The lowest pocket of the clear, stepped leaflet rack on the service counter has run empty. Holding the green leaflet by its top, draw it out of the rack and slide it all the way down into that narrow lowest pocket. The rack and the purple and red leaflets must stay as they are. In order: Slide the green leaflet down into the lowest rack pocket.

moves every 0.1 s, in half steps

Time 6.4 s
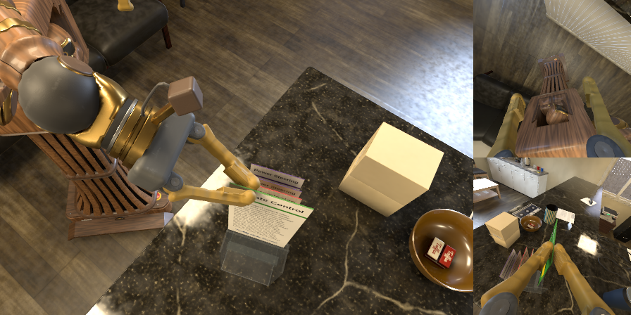C563 R508588285585545473469501405000e401571351 L445619413500600500512500401100e384571462

hold
hold
hold
R496472500
R495442503
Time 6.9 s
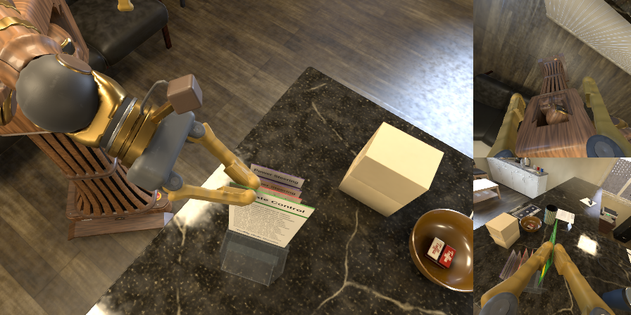C563 R508587285585545473469501405000e401571350 L445619413500600500512500401100e384571462

R497408511
R501392527
R512410561
R527442597
R537478625
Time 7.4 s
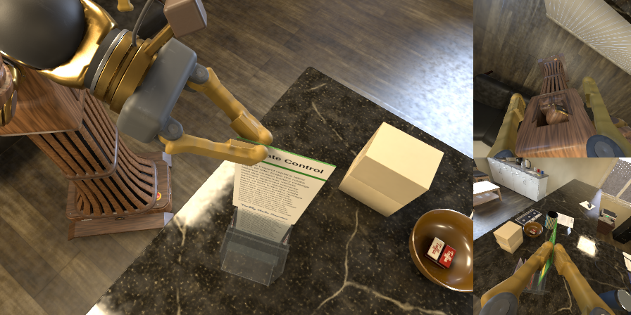C563 R510570292585545473469501405000e405573352 L445619413500600500512500401100e384571462

R543504636e558532580
R543530636e556536588
R539552624497498499500
R529584598
R518610563
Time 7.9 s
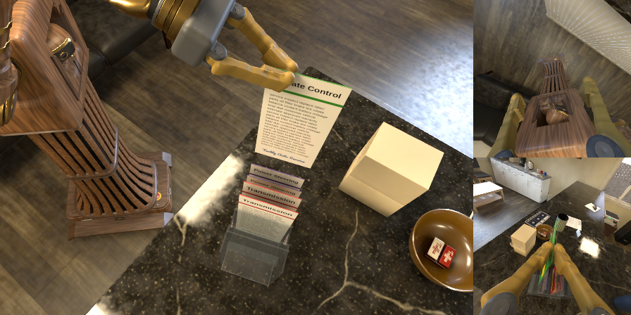C563 R519576318585544472469500405000e407575371 L445619413500600500512500401100e384571462

R505628531
R498636510e528522519
R494630501
R492622498
R492602498
